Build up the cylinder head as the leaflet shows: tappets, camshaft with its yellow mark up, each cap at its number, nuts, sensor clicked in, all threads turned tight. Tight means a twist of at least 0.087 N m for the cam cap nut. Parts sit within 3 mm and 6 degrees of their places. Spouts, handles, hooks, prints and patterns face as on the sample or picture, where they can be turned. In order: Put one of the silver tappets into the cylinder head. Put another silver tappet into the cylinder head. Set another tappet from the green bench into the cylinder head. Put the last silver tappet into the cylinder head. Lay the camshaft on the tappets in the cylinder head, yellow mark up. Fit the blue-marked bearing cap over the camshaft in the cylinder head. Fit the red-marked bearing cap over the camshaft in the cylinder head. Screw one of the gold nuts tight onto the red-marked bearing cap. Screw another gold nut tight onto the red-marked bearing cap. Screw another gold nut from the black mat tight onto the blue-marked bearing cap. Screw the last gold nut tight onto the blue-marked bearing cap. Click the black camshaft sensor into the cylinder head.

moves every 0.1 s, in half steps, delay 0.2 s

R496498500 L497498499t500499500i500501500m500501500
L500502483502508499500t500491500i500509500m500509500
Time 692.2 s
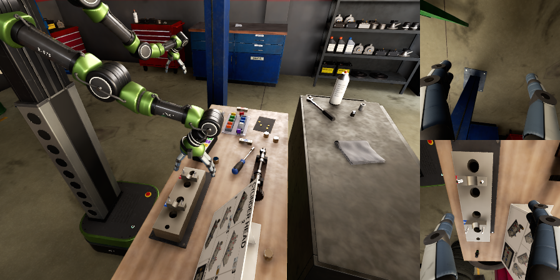C538 R481652396500600500598500482126t500425646i512574647m488574647e419566410 L435648651500600500402500518126t500575645i512426647m488426647e397589581

L505508462503522497500t500488500i500512500m500512500
L505516419503542497500t500489500i500511500m500511500
L502522375500558500500t500489500i500511500m500511500
L499528340499570503500t500489500i500511500m500511500
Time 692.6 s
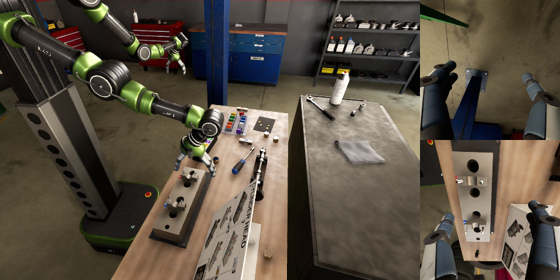C538 R481652397500600500598500482126t500425646i512574647m488574647e419564410 L436650644501600501405501531108t500563646i512438647m488438647e395593576

L497530325499580503500t500489500i500511500m500511500
R493496498 L500532320498584501500t500489500i500511500m500511500
L500534320498586501500t500489500i500511500m500511500
L502534320500586500500t500489500i500511500m500511500
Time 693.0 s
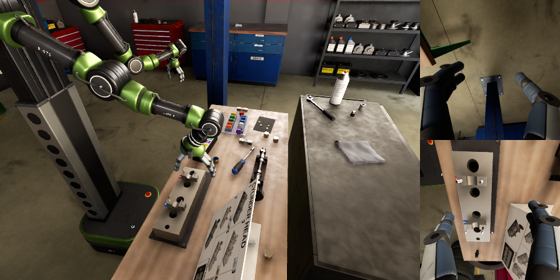C538 R481652396500600500598500482126t500425646i512574647m488574647e419565410 L437655617500600500427500568082t500550646i512451647m488451647e383604555

L502536320500586500500t500489500i500511500m500511500
L502536320500586500500t500489500i500512500m500512500
L503536319497586499500t500488500i500512500m500512500
L503536319497586499500t500490498i500507499m500507499
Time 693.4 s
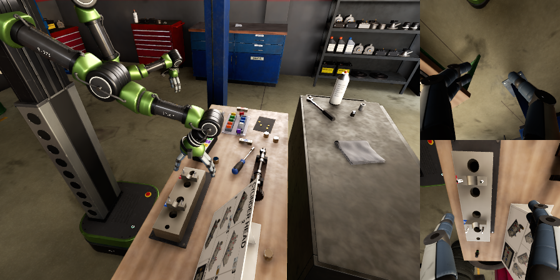C538 R481652396500600500598500482126t500425646i512574647m488574647e419565410 L439660592500600501460499592059t500539646i512463647m488463647e367609539

L504536321497586499500t500497500i500503500m500503500
L504536321497586499500t500491498i500507499m500507499
L504536321497586499500t500482495i500515497m500515497
L505536323497586499500t500494499i500505499m500505499
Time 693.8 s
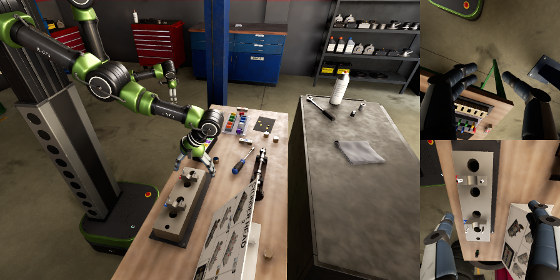C538 R481652396500600500598500482126t500425646i512574647m488574647e419565410 L440665563500600501507499600042t500530645i512470647m488470647e353609535

L504536327497584499500t500506502i500496501m500496501
L503532347497574499500
L502526377497558499500
L502518416496540500500
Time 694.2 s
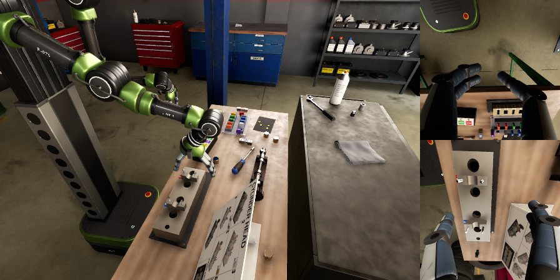C538 R481652396500600500598500482126t500425646i512574647m488574647e419565410 L441671536500600501550499587037t500527645i512473646m488473646e348608539

L501510452
hold
hold
hold
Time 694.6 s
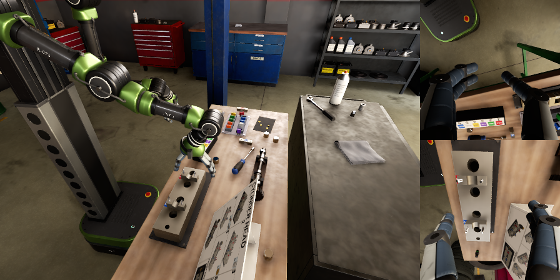C538 R481652396500600500598500482126t500425646i512574647m488574647e419565410 L442673526500600500564500577041t500529646i512471647m488471647e349608540

L498500501500500500500
hold
B502500502
B507499508
B515497517
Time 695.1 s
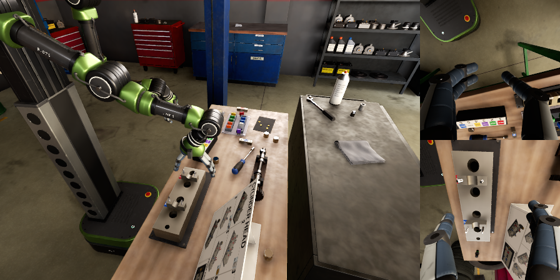C538 R481652396500600500598500482126t500425646i512574647m488574647e419565410 L442673526500600500564500577041t500529646i512471647m488471647e349608540

L502500499 B523496525
B530496532
B536495539
B542494545
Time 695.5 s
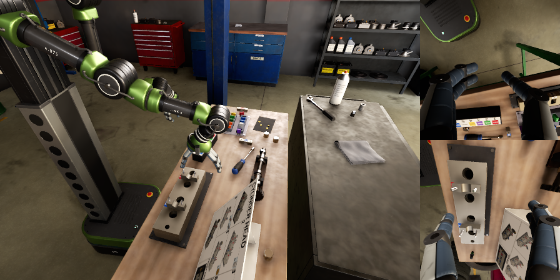C538 R495651404500600500599500489126t500425646i512574647m488574647e433564414 L447673530500600500559500581041t500529646i512471647m488471647e354608538

B546494550
B550494554
B552494557
B554493559
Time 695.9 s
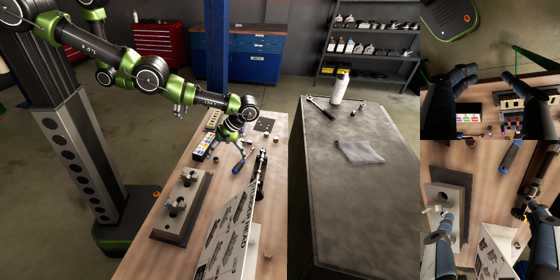C538 R525652424500600500600500504126t500425646i512574647m488574647e462565424 L459673542500600500546500589041t500529646i512471647m488471647e365608535

B555493560
B555493560
B554494559
B551494556
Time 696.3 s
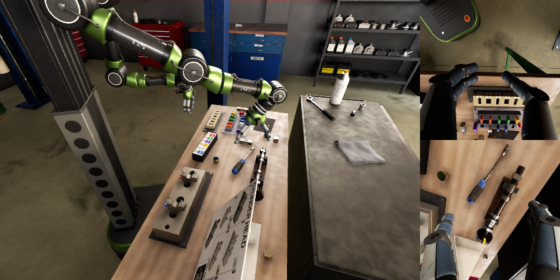C538 R557652454500600500597500523126t500425646i512574647m488574647e494565443 L470673558500600500529500596041t500529646i512471647m488471647e379608534

B547494552
B543494547
B538495541
B531496535
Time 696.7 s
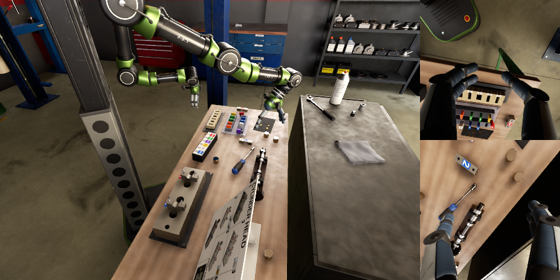C538 R579652485500600500593500538126t500425646i512574647m488574647e519565464 L477674573500600500513500599041t500530646i512471647m488471647e390608535

B525496528
B518497520
B511498512
hold
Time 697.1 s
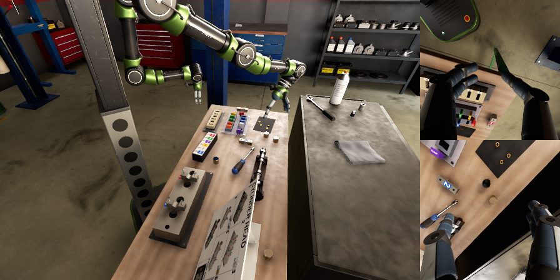C538 R590652504500600500589500546126t500425646i512574647m488574647e531566477 L480674583500600500504500600041t500530646i512471647m488471647e397608537

hold
hold
hold
hold
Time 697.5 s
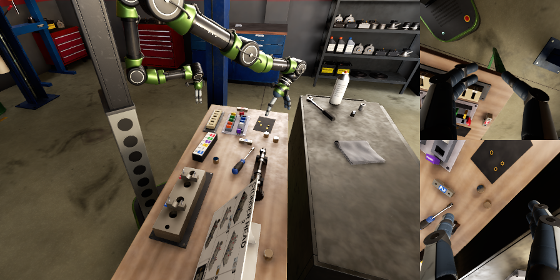C538 R590652505500600500588500547126t500425646i512574647m488574647e532566478 L479673583500600500504500600041t500530646i512471647m488471647e397608537

hold
hold
hold
hold
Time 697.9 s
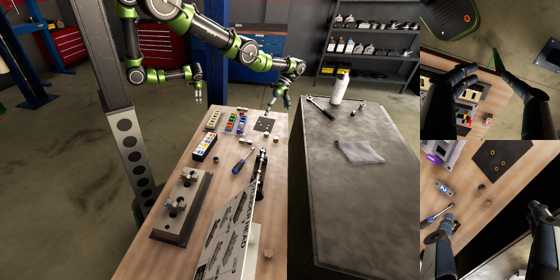C538 R590652505500600500588500547126t500425646i512574647m488574647e533565478 L480674583500600500504500600041t500530646i512471647m488471647e398608537

R494504500502482499500t500501500i500499500m500499500
R491516504502460499500t500510500i500490500m500490500
R485530506502432499500t500512500i500488500m500488500
R480540503502410499500t500511500i500489500m500489500
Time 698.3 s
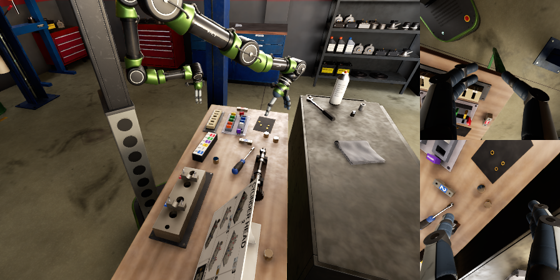C538 R590652505500600500586500550126t500426646i512573647m488573647e533564479 L480673583500600500504500600041t500530646i512471647m488471647e397608537

R478546498500392500500t500510499i500490499m500490499
R477550496497382499500t500511500i500489500m500489500
R476550494497376499500t500511500i500489500m500489500
R477552496497376499500t500512500i500488500m500488500
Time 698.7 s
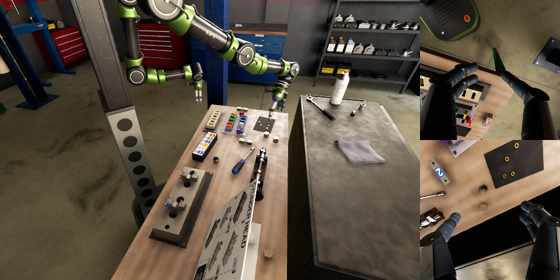C538 R588659506500600501553499585100t500441646i512558647m488558647e525573481 L480673583500600500504500600041t500530646i512471647m488471647e397608537

R478552498497376499500t500511500i500489500m500489500
R478554500499376498500t500511500i500489500m500489500
R478554500499374498500t500511500i500488500m500488500
R478554500499374498500t500512500i500488500m500488500
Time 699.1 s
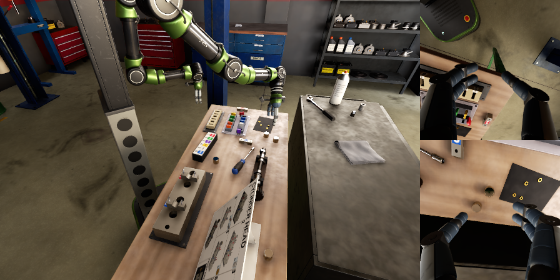C538 R585668506500600501488499599073t500454646i512544647m488544647e512586477 L480673583500600500504500600041t500530646i512471647m488471647e398608537

R478552498499378498500t500504500i500497500m500497500
R480550499499386498500t500510498i500493499m500493499
R485540499499404498500t500504500i500496500m500496500
R489530498499426498500t500509498i500492499m500492499
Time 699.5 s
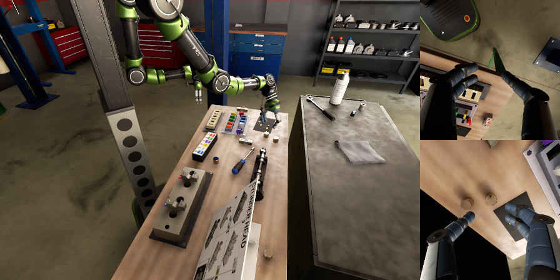C538 R581678506499600500423499564052t500465646i512534647m488534647e500596470 L480673583500600500504500600041t500530646i512471647m488471647e398608537

R491518499501454497500t500520494i500483496m500483496
Rt500505499i500496499m500496499
Rt500495502i500503501m500503501
R497500499500498500500
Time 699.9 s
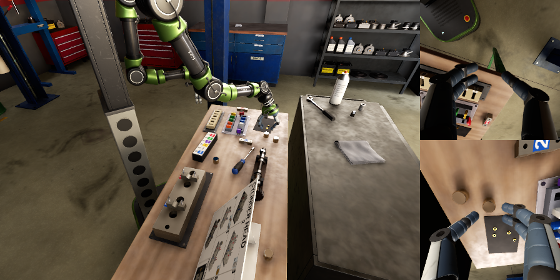C538 R580682506500600500407500536023t500481642i512521644m488521644e495600466 L480673583500600500504500600041t500530646i512471647m488471647e398608537

hold
hold
R502516499
R504532500501500502500
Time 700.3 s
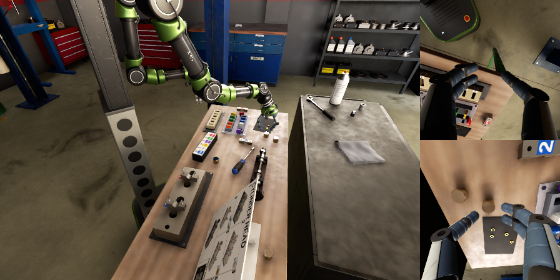C538 R580682506500600500406500535041t500471646i512528647m488528647e495600466 L480673583500600500504500600041t500530646i512471647m488471647e398608537

R504544500
R504544500
R501540497
R499530498
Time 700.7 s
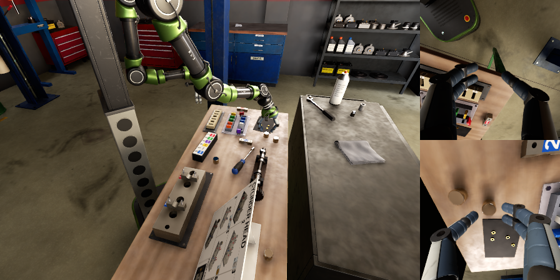C538 R581687506499600500406499535041t500470646i512529647m488529647e498598468 L480673583500600500504500600041t500530646i512471647m488471647e398608537

hold
hold
hold
hold
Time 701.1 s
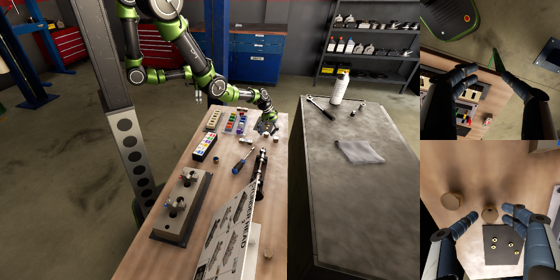C538 R581692506499600500406499535041t500470646i512529647m488529647e500596470 L480673583500600500504500600041t500530646i512471647m488471647e398608537

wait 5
R498498501t500505500i500495500m500495500
R501498502
Rt500505500i500495500m500495500
Rt500505500i500495500m500495500
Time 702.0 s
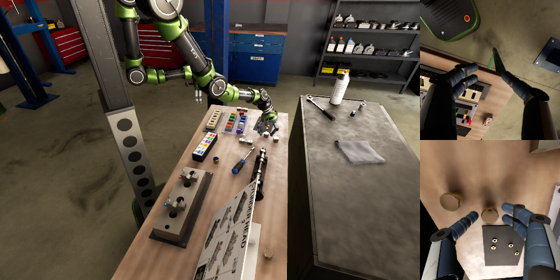C538 R581692506499600500406499535038t500472646i512527647m488527647e500596470 L480673583500600500504500600041t500530646i512471647m488471647e398608537

Rt500505500i500495500m500495500
Rt500505500i500495500m500495500
Rt500505500i500495500m500495500
Rt500500499i500500499m500495500
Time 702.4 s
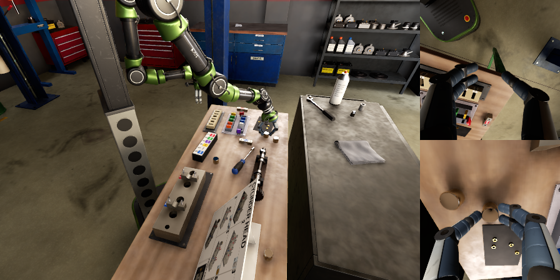C538 R581692506499600500406499535026t500478646i512521647m488521647e501596470 L480673583500600500504500600041t500530646i512471647m488471647e398608537

Rt500502499i500498499m500499499
R497498499t500508497i500494498m500496498
R497492499t500515495i500490497m500492497
R497484499t500513496
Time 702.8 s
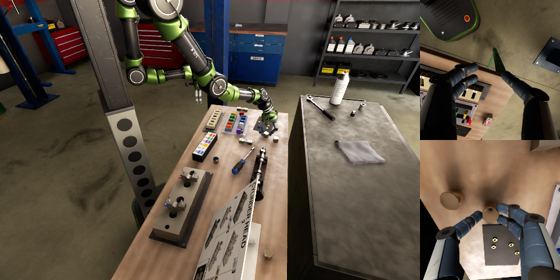C538 R581692506499600500406499535024t500478646i512521646m488519647e501596470 L480673583500600500504500600041t500530646i512471647m488471647e398608537

R497476499
R499468498
R500464500
R499462498i500489497m500491497
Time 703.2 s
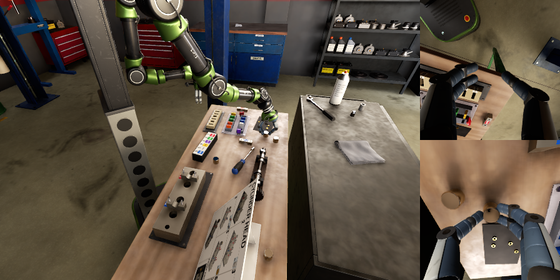C538 R581689506499600500406499535022t500481645i512520646m488519646e499597469 L480673583500600500504500600041t500530646i512471647m488471647e398608537

R497472499t500513495i500488496m500489496
Rt500514495i500487496m500488496
Rt500515494i500486496
Rm500488496
